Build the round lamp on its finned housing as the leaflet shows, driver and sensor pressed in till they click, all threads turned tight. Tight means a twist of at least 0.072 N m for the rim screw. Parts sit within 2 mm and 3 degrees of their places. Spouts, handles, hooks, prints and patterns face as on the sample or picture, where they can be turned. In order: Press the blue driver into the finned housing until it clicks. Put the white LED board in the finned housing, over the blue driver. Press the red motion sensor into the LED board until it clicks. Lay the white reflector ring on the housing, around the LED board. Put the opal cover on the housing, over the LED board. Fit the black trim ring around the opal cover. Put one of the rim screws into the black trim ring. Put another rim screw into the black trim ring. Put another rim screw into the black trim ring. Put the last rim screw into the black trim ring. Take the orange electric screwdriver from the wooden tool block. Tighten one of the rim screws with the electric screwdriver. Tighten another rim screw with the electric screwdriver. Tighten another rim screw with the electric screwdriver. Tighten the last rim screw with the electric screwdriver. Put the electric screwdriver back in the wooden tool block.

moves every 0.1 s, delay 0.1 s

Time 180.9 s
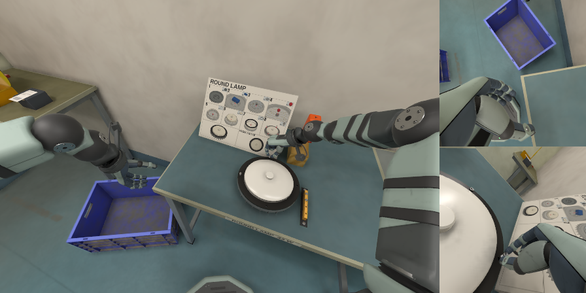C547 R547633363495600500417496556000t512530605i513549605m505537561r492534554e576542298 L438614327569565532564425515056t513495604i517426605m503426605r489426602e384546267

hold
hold
R500500499498500500500
R501500500497500500500
R501501501496500500500
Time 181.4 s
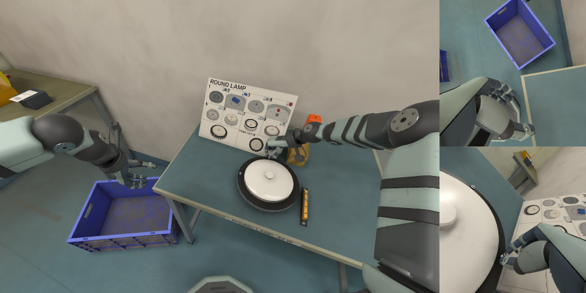C547 R547635363495600499417496556000t512530605i513549605m505537561r492534554e576543298 L438614328569565532564425515056t513495604i517426605m503426605r489426602e384546267

R501501501496500500500
hold
hold
hold
R500499498500500499500
hold
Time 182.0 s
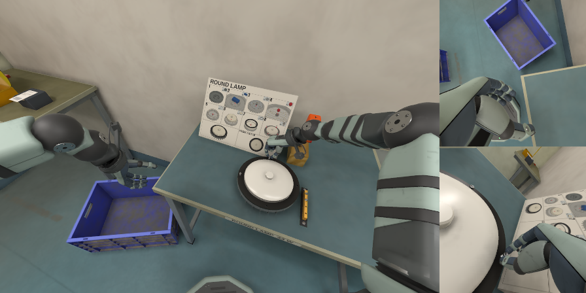C547 R547636364495600495417499556000t512530605i513549605m505537561r492534554e576544299 L438614327569565532564425515056t513495604i517426605m503426605r489426602e383546267

hold
R499501499499500500500
R500502499499500501500
R500501499
hold
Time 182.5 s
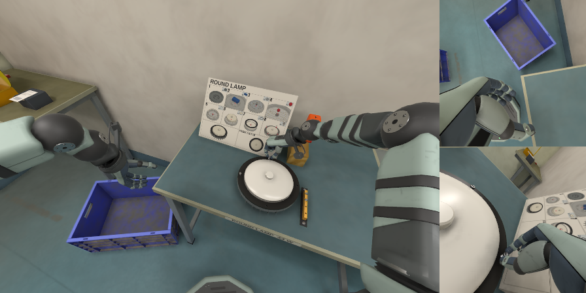C547 R547636364496600494417500556000t512530605i513549605m505537561r492534554e575545300 L438614327569565532564425515056t513495604i517426605m503426605r489426602e384546267

hold
R500501499501500499500
R500502499
hold
hold
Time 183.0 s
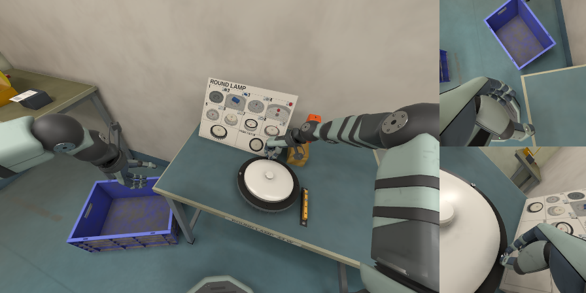C547 R547637364496600495417500556000t512530605i513549605m505537561r492534554e575545300 L438614327569565532564425515056t513495604i517426605m503426605r489426602e384546267

hold
Rt500501500i500499500
Rt500499500i500499500
Ri500501500
Rt500499500
Rt500499500i500502500
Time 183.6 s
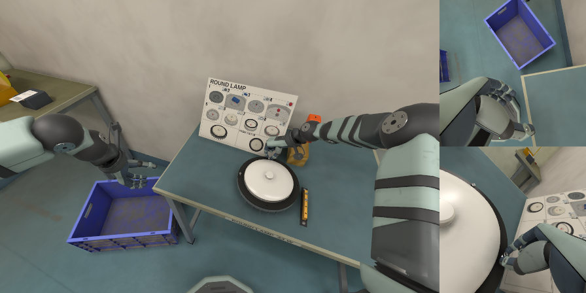C547 R547637364496600495417500556001t512529605i513549605m505537561r492534554e575545300 L438614327569565532564425515056t513495604i517426605m503426605r489426602e384546267

Rt500498500i500502500
hold
Rt500498500
hold
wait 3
R500496499
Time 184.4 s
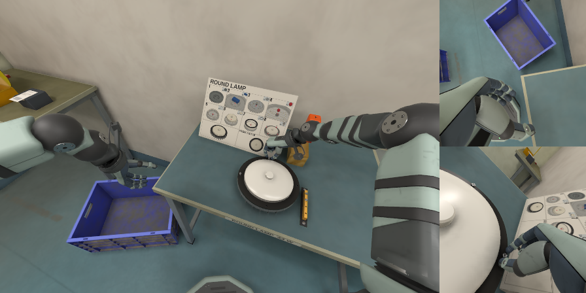C547 R547637364496600495417500556004t512527605i513551605m505537561r492534554e575545300 L438614327569565532564425515056t513495604i517426605m503426605r489426602e384546267

R500490499
R502483496m500500501
R505478490501499500500r500500501
R511481479501497500500
R520490465501495501500m500500501
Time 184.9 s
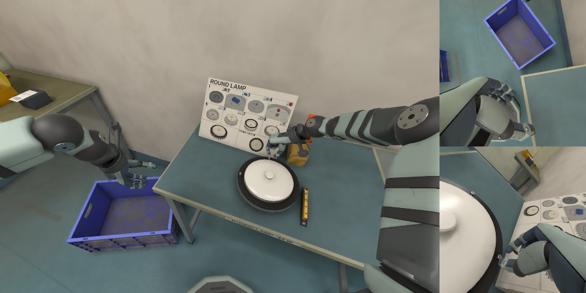C547 R549630361496600495416500555005t512527605i513551605m505537561r492534555e576540297 L438614327569565532564425515056t513495604i517426605m503426605r489426602e384546267

R526497456502493501500
R528499453502492500500
R527500453502492500500
R527500452502493500500
R525503455501493500500e516493478
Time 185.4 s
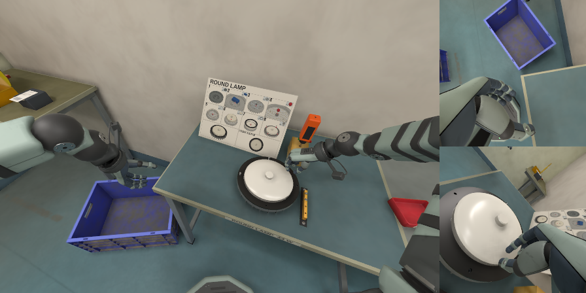C547 R561628340496600498411497545005t512527605i513551605m506537562r492534555e584531285 L438614328569565532564425515056t513495604i517426605m503426605r489426602e383546267

R524508457501493500500e515498483
R520515465501494500500
R513523478
R507526488
R503521495
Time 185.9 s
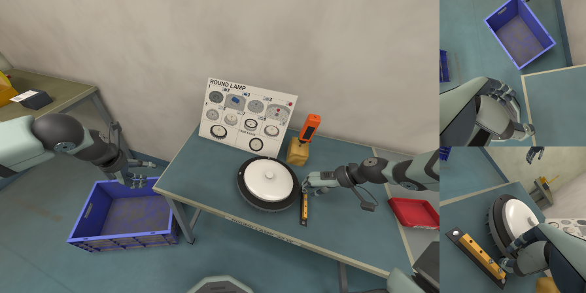C547 R573636321496600500406496535005t512527605i513551605m506537562r492534555e591530278 L438614328569565532564425515056t513495604i517426605m503426605r489426602e383546268

R500513498
R499505499
hold
hold
hold
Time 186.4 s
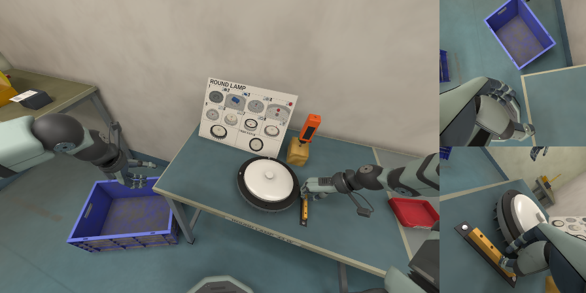C547 R573641320496600500406496535005t512527605i513551605m506537562r492534555e593535281 L438614328569565532564425515056t513495604i517426605m503426605r489426602e383546268

R500502500
R501504499
R501505499
R500505499
hold
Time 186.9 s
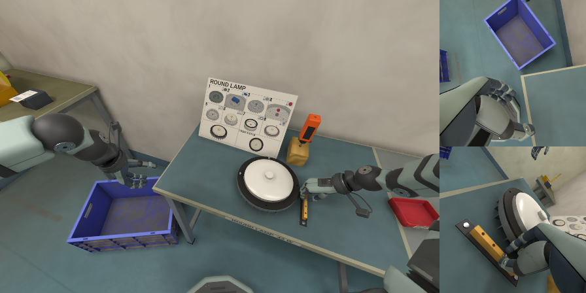C547 R574643320496600500406496535005t512527605i513551605m506537562r492534555e593536281 L438614328569565532564425515056t513495604i517426605m503426605r489426602e383546268

hold
hold
R500500499t500505500i500497500
Rt500506500i500495500
Rt500506500
Rt500502499i500498499
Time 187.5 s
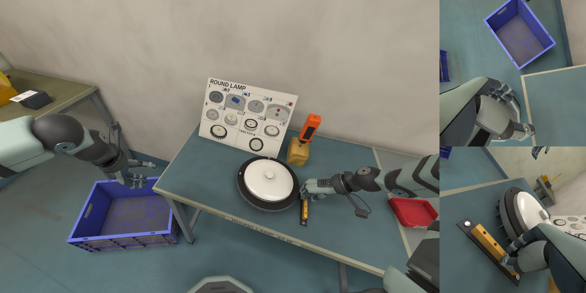C547 R574644320496600500406496535001t512529605i513550606m506537562r492534555e594537282 L438614328569565532564425515056t513495604i517426605m503426605r489426602e383546268

Rt500502499
Rm500500499r500500499
Ri500499500
hold
hold
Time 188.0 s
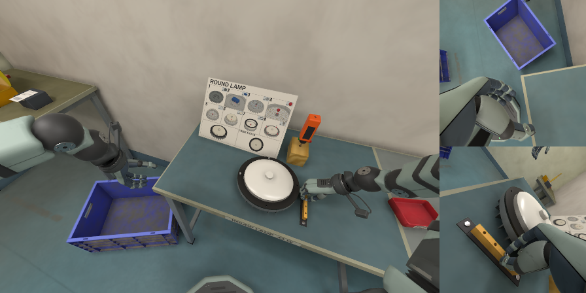C547 R574644320496600500406496535001t512530605i513549605m506537561r492534554e594537282 L438614328569565532564425515056t513495604i517426605m503426605r489426602e383546268

hold
R499497499
R499496499
R500496499
R500496499
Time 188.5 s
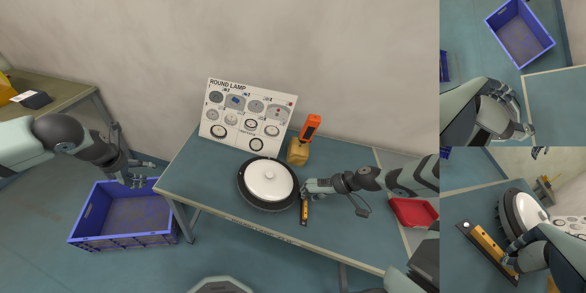C547 R574643320496600500406496535000t512530605i513549606m506537561r492534554e593536282 L438614328569565532564425515056t513495604i517426605m503426605r489426602e383546268

R500497499
hold
hold
R500493499
R499484499
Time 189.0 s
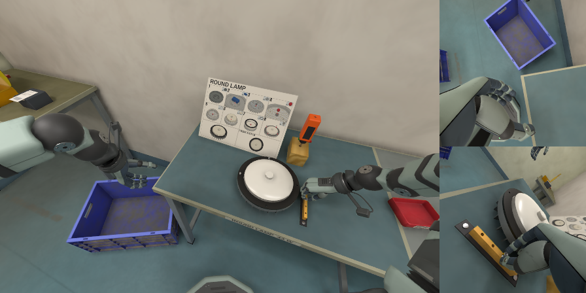C547 R574642320496600500406496535000t512530605i513549606m506537561r492534554e593535281 L438614328569565532564425515056t513495604i517426605m503426605r489426602e383546267

R498474499
R494467497
R479472494
R463481491499499500500
R453490490499498500500
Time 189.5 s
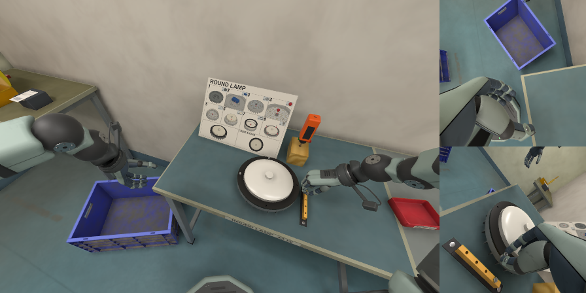C547 R567629319496600500406496535000t512530605i513549606m506537561r492534554e588526276 L438614328569565532565425515056t513495604i517426605m503426605r489426602e383546268

R450496490500498500500
R450499489500498500500
R452501488500498500500
R459507490
R469514492
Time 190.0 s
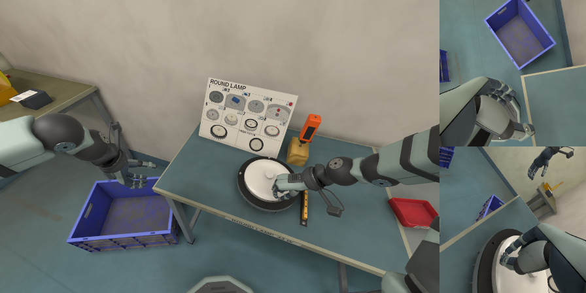C547 R544627314497600499405497532000t512530605i513549606m506537561r492534554e576519278 L438614328569565532564425515056t513495604i517426605m503426605r489426602e384546268

R483516496500499501500
R494514498
R500508499501500500500
hold
hold
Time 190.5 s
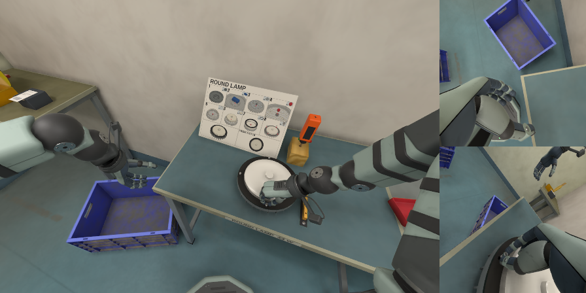C547 R534634312496600499405497531000t512530605i513549606m506537561r492534554e572523285 L438614328569565532564425515056t513495604i517426605m503426605r489426602e383546267

hold
R501501500
R501503500
hold
hold
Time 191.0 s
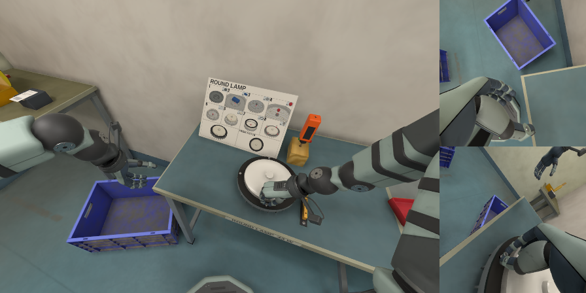C547 R535635312496600499405497531000t512530605i513549606m506537561r492534554e573524286 L438614328569565532564425515056t513495604i517426605m503426605r489426602e384546267

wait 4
R501500499
hold
hold
hold
R500501499
R500502499
hold
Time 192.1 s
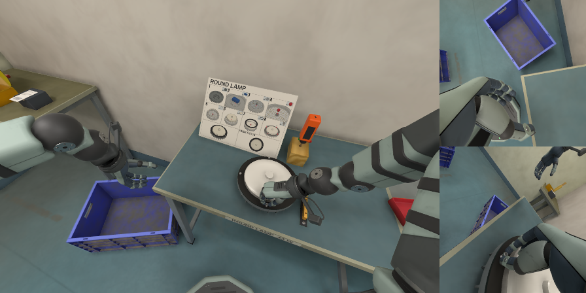C547 R535636312496600500405497531000t512530605i513549606m506537561r492534554e573524286 L438614328569565532564425515056t513495604i517426605m503426605r489426602e384546268

hold
hold
R501501498
R501502499
R500502499
hold
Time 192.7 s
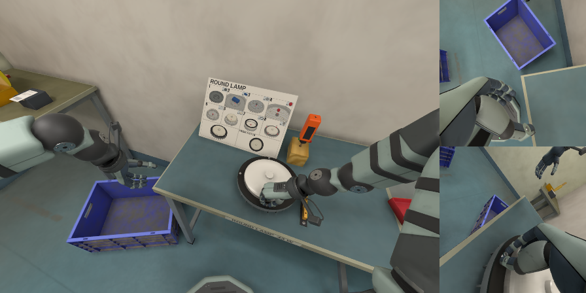C547 R535637312496600500405497531000t512530605i513549606m506537561r492534554e573525287 L438614328569565532564425515056t513495604i517426605m503426605r489426602e384546268

hold
hold
hold
hold
R501500499
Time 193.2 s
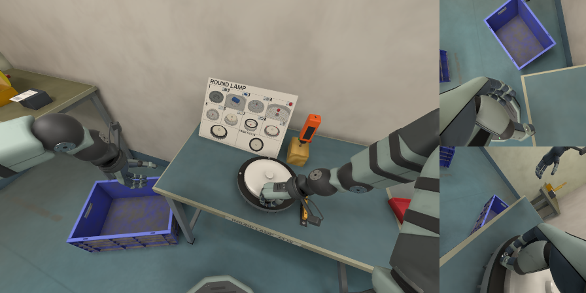C547 R535637312496600500405497531000t512530605i513549606m506537561r492534554e573525287 L438614328569565532564425515056t513495604i517426605m503426605r489426602e384546268

Rt501502499
hold
Rt501501500
R500500499
hold
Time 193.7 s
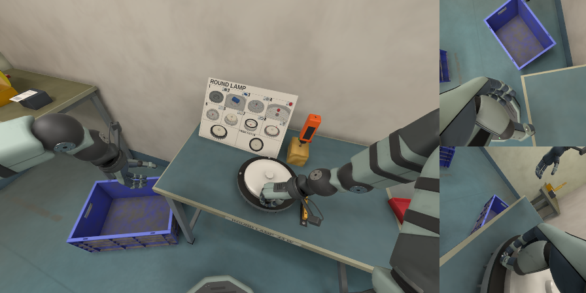C547 R535637312496600500405497531000t512531604i513549606m506537561r492534554e573525287 L438614328569565532564425515056t513495604i517426605m503426605r489426602e384546268

Ri500499500
Rt500500499i500501500
Rt500499500
Rt500498500i500501500
Rt500498500i500502500
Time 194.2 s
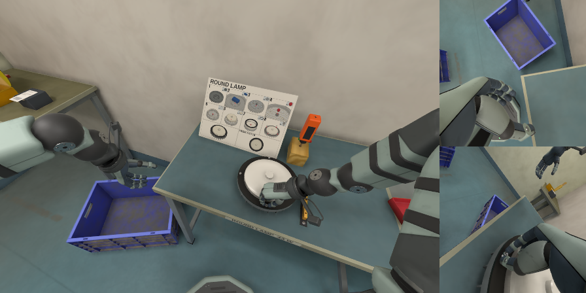C547 R535637312496600500405497531001t512530604i513550606m506537561r492534554e573525287 L438614328569565532564425515056t513495604i517426605m503426605r489426602e384546268

Rt500497500
hold
hold
Rt500498500
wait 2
R501499499
R501494499
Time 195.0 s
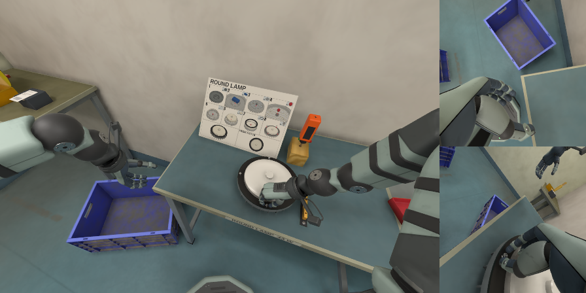C547 R535637312496600500405497531004t512528604i513552606m506537561r492534554e573525287 L438614328569565532564425515056t513495604i517426605m503426605r489426602e384546268

R501488499
R503481499m500500501r500500501
R508479501
R522485507500501501500
R537494512
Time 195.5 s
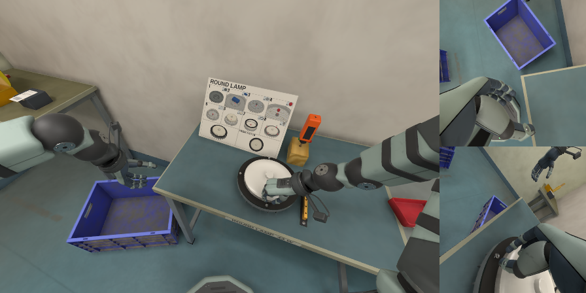C547 R537630312497600500405497531005t512527604i513552606m506537562r492534555e573520281 L438614328569565532564425515056t513495604i517426605m503426605r489426602e384546267

R546499515500501500500
R548500516500502500500
R547500515
R545501514500501500500
R541507513500502500500
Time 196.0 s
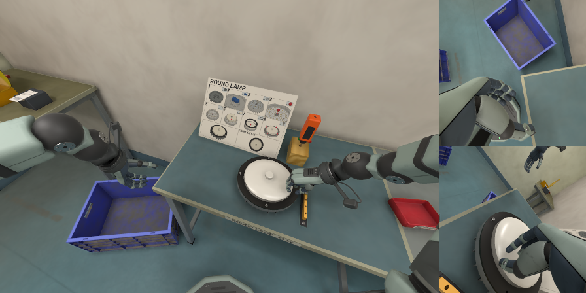C547 R559628320495600500406496534005t512527604i513552606m506537562r492534555e584524278 L438614328569565532564425515056t513495604i517426605m503426605r489426602e383546267

R534514511
R524521507
R513525504
R505522501
R501515500
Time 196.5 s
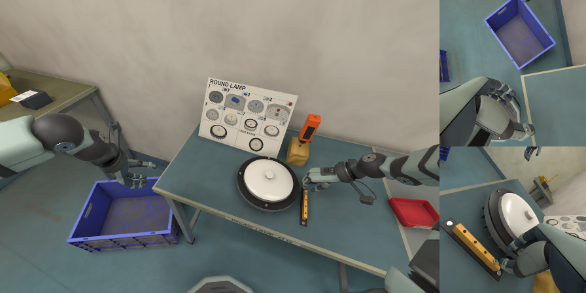C547 R575637326495600499406496535005t512527604i513552606m506537562r492534555e592535281 L438614328569565532564425515056t513495604i517426605m503426605r489426602e383546267

R500507499
hold
hold
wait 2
R499498500
hold
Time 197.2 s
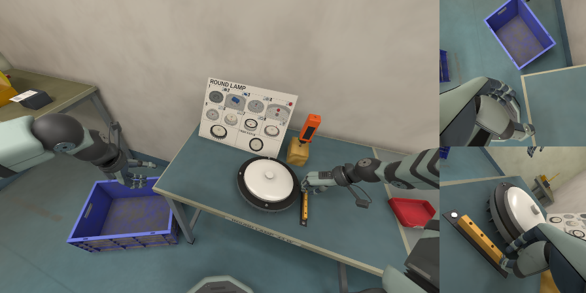C547 R576641326495600500406496535005t512527604i513552606m506537562r492534555e593538283 L438614328569565532564425515056t513495604i517426605m503426605r489426602e383546267

hold
R499499499
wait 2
R500502499
R500504499500500499500
R500505499
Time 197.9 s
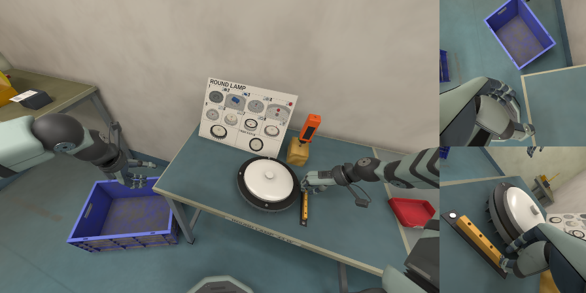C547 R576642326495600500406496535005t512527604i513552606m506537562r492534555e593538283 L438614328569565532564425515056t513495604i517426605m503426605r489426602e383546267

R500505499
hold
hold
hold
R499500498
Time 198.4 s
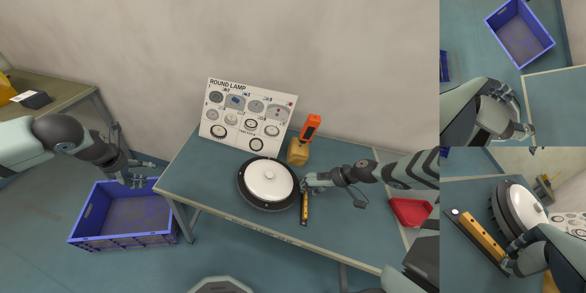C547 R576644326496600500406496535005t512527604i513552606m506537562r492534555e593539284 L438614328569565532564425515056t513495604i517426605m503426605r489426602e383546267

hold
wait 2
Rt500502501i500495500
Rt501503501i501494500
Rt501504500i501493499
Rt501502500i501494500
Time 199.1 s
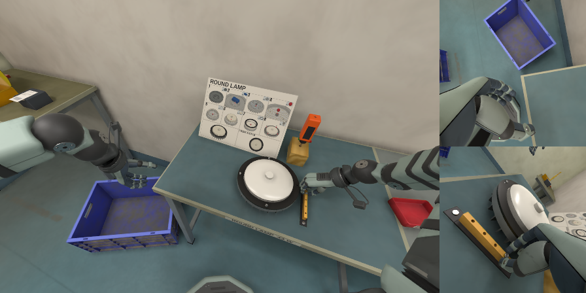C547 R576644326496600500406496535002t512528605i513549606m506537562r492534555e593539284 L438614328569565532564425515056t513495604i517426605m503426605r489426602e383546267

Rt500502499i500497499
Rm500500499r500500499
hold
hold
hold
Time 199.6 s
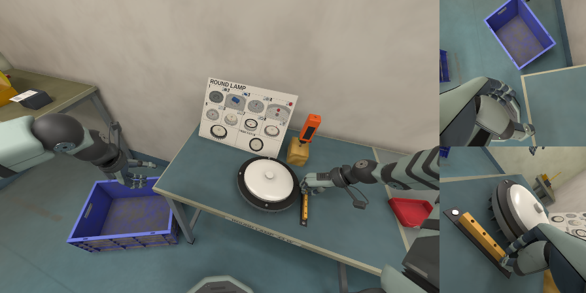C547 R576644326496600500406496535001t512528605i513548606m506537561r492534555e593539284 L438614328569565532564425515056t513495604i517426605m503426605r489426602e383546267

hold
R500498499
R500496499
R500495499
R500496499
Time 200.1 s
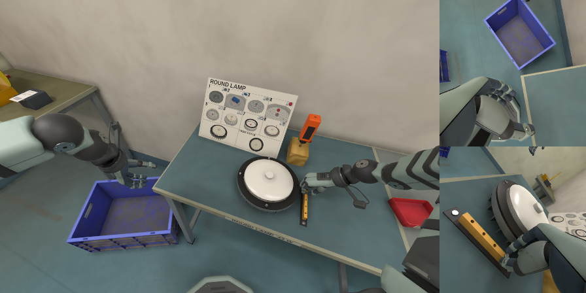C547 R576643326496600500406496535001t512529604i513548606m506537561r492534554e593539284 L438614328569565532564425515056t513495604i517426605m503426605r489426602e383546267

hold
hold
hold
R499493499
R499486499501501500500
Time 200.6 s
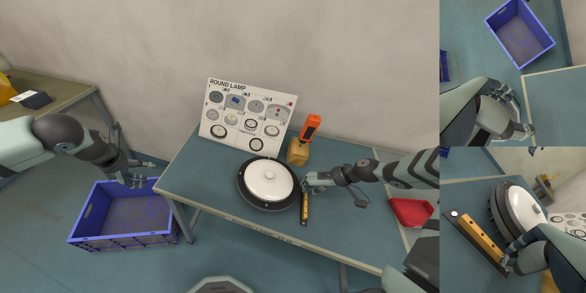C547 R576642326496600500406496535001t512529604i513547606m506537561r492534554e593538284 L438614328569565532564425515056t513495604i517426605m503426605r489426602e383546267

R498481500501503500500
R496481500500506501500
R495486501500511501500
R496492501500515500500
R496496502500517500500e501493491
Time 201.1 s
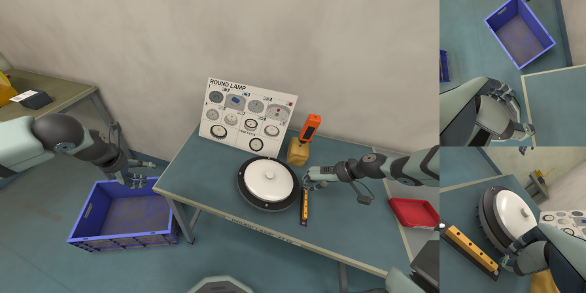C547 R575635327495600501409496541001t512529604i513547606m506537561r492534554e592532279 L438614328569565532564425515056t513495604i517426605m503426605r489426602e383546268

R495497502500518500500
R495497501500517500500
R495497501500517500500
R494498502500517500500
R494497502500517500500
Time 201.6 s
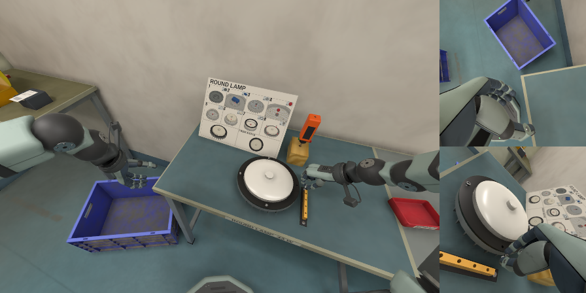C547 R572633328496600502429496570001t512529604i513547606m506537561r492534554e591528275 L438614328569565532564425515056t513495604i517426605m503426605r489426602e383546268

R495497502500517501500
R495497502500517501500
R495498502500517500500
R495498502500517500500
R495499502501517500500
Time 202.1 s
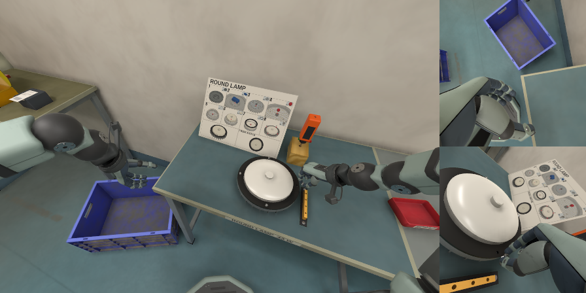C547 R569632330496600503456496589001t512529604i513547606m506537561r492534554e587524275 L438614328569565532564425515056t513495604i517426605m503426605r489426602e383546268

R495500501501515500500
R495505501500510500500
R496509501
R499507500500501500500
hold
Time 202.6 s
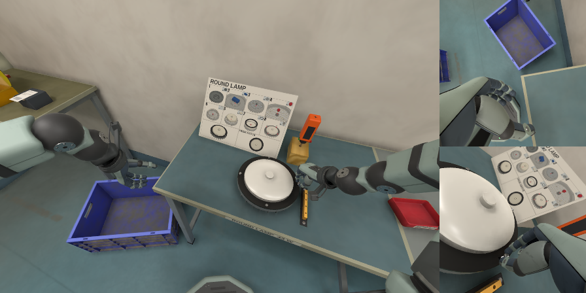C547 R567634331497600504476495597001t512529604i513547606m506537561r492534554e584524278 L438614328569565532564425515056t513495604i517426605m503426605r489426602e384546268

hold
hold
R499500499
R500502499
R501503500
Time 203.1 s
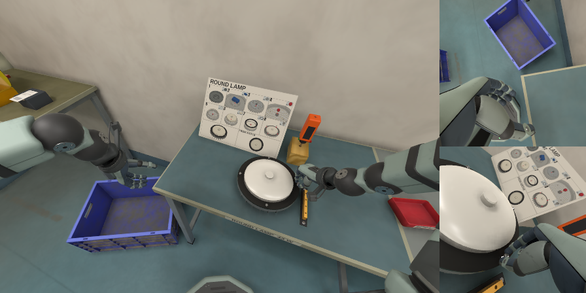C547 R567635332497600504477495597001t512529604i513547606m506537561r492534554e584524279 L438614328569565532564425515056t513495604i517426605m503426605r489426602e384546268

R501502500
R500501499
hold
hold
hold
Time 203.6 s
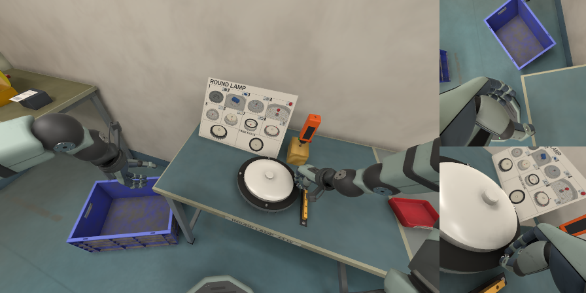C547 R567636332497600504477495597001t512529604i513547606m506537561r492534554e584525279 L438614328569565532564425515056t513495604i517426605m503426605r489426602e384546268

R500500499
R500501499
R500501499
hold
hold
Rt500501500i500498500
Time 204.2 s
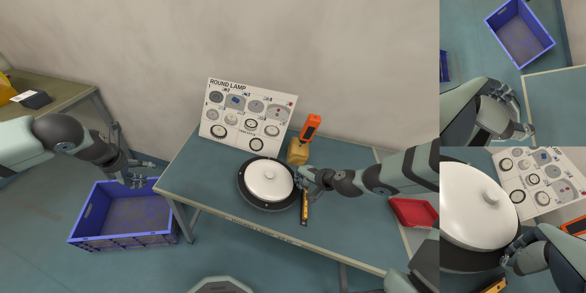C547 R567636332497600504477495597001t512529604i513547606m506537561r492534554e584526280 L438614328569565532564425515056t513495604i517426605m503426605r489426602e383546268

Ri500499500
Rt500499500i500501500
hold
Rt500499500i500501500
Rt500498500i500502500
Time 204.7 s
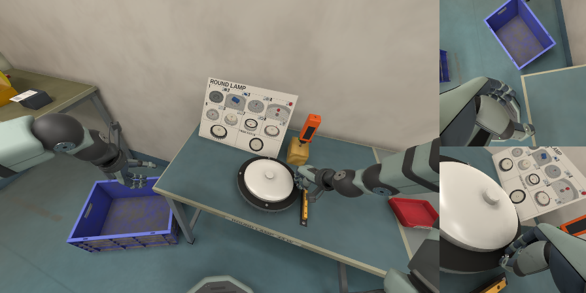C547 R567636332497600504477495597002t512528605i513548606m506537561r492534554e584526280 L438614328569565532564425515056t513495604i517426605m503426605r489426602e384546268

Rt500497500i499503500
Rt500497500
hold
Ri500501500
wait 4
R500499499
R500495499
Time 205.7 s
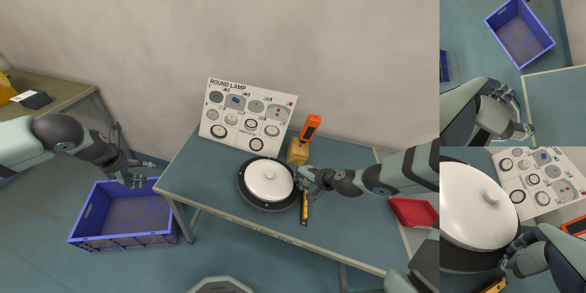C547 R567636332497600504477495597007t512525604i513551606m506537561r492534554e584526280 L438614328569565532564425515056t513495604i517426605m503426605r489426602e384546268

R500489499i500502500
R500483499t501501500m500500501r500500501
R500479499
R500481498
R499486498t500501500
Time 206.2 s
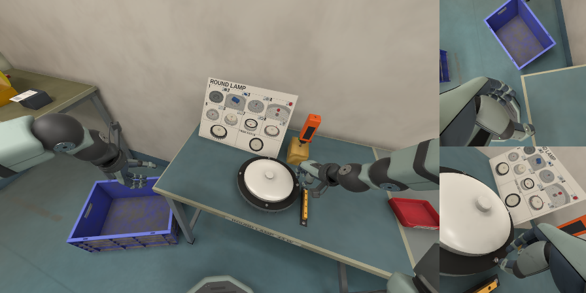C547 R567629332497600504477495597007t513525604i513553606m506537562r492534555e582521275 L438614328569565532564425515056t513495604i517426605m503426605r489426602e384546268

R500493500i500500499
hold
hold
hold
hold
R500499498t500496501i500505502m499500504r500500501
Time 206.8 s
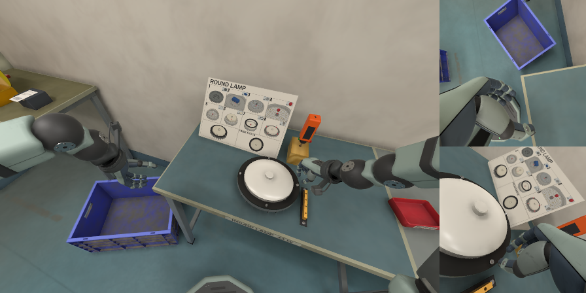C547 R567627332497600504477495597006t513526604i513553605m506537562r492534555e580518273 L438614328569565532564425515056t513495604i517426605m503426605r489426602e383546267

Rt500485502i500516503m499503518r500499512
Rt500473501i501528501m498521536r499506532
Rt500469498i504529497m498541537r497537545
Rt500476497i505521496m499549525r497552536
Rm500532509r499546516
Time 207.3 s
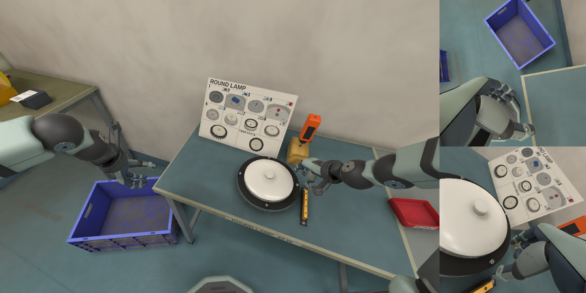C547 R567626332497600504477495597050t513503606i514579607m503553596r491539587e580518273 L438614328569565532564425515056t513495604i517426605m503426605r489426602e384546268

Rm500518501r500525502
Rr501513498
Rm500505500r500507499
Rm500502500
hold
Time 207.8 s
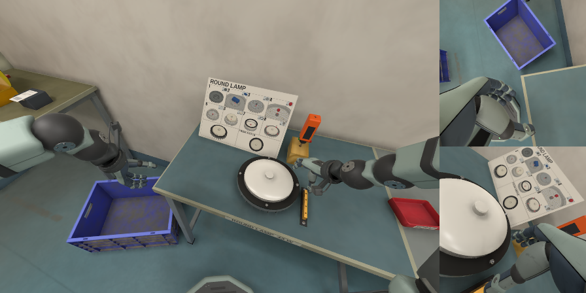C547 R567626332497600504477495597081t513490603i518585605m503588605r490588603e580518273 L438614328569565532564425515056t513495604i517426605m503426605r489426602e384546268

R500495499
R500489499
R500480499
R499473499
R499464499
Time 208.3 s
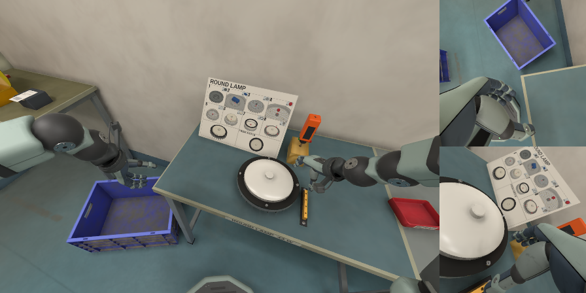C547 R567622332497600504477495597081t513490603i518585605m503590606r489590602e578515269 L438614328569565532564425515056t513495604i517426605m503426605r489426602e383546267

R500457498t500505501i500501500m500499500r500499500e469478478
R500452499500501500500t500508501i500498500m500496500r500496500e454477481
R498450501500503500500t500508501i500494500m500492500r500492500e446482485
R501459511499507501500t500506501i500492500m500490500r500490500e449492499
R506470524499513501500t500505500i500497500m500495500r500495500e456501515
